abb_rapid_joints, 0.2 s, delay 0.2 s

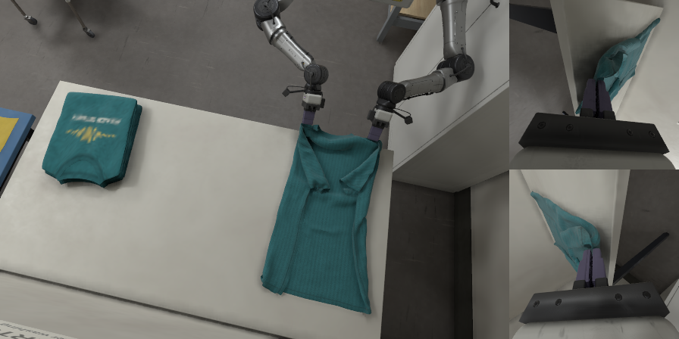R joints 74 35 -80 88 34 -57 -35, 712 -170 55, 78 8 -62, -60 -14 -79, 2. L joints 66 22 -68 84 -156 69 143, 712 88 55, 79 -4 -62, 61 -12 78, 2. Torso joints 175. Base. Camera 1342 -262 1138, -33 -5 -94, -24 97 3
T_ROB_R: MoveAbsJ [74.1,34.9,-80.3,88.5,34.2,-57.2,-34.6], vmax, fine, tool0;
T_ROB_R: g_MoveTo 1.9;
T_ROB_L: MoveAbsJ [66.0,21.9,-67.6,84.5,-156.1,68.8,142.7], vmax, fine, tool0;
T_ROB_L: g_MoveTo 2.2;
Set_torso [174.7];
Set_base [0.0,0.0,0.0];

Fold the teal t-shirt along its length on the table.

T_ROB_R: MoveAbsJ [71.2,36.0,-80.6,90.9,30.6,-56.9,-31.9], vmax, fine, tool0;
T_ROB_R: g_MoveTo 0.2;
T_ROB_L: MoveAbsJ [63.2,22.5,-68.2,86.6,-159.0,68.6,144.8], vmax, fine, tool0;
T_ROB_L: g_MoveTo 0.0;
